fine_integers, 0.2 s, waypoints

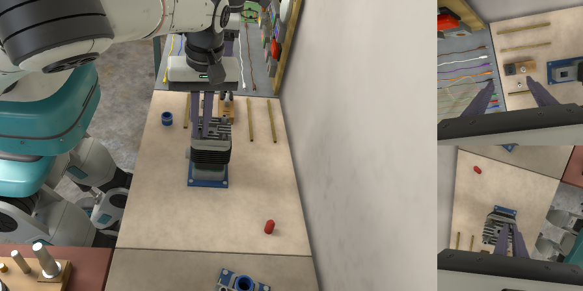R 405 -92 163, 0 0 -100, -99 -13 0, 10. L 460 220 139, 0 0 -100, 0 -100 0, 86. Base. Camera 417 -621 644, 4 71 -70, 100 2 8
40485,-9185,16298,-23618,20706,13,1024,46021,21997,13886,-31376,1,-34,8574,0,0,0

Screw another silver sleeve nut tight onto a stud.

40533,-9112,16268,-23362,20996,24,2224,46004,21953,13899,-31379,2,-34,8574,-2,-3,4
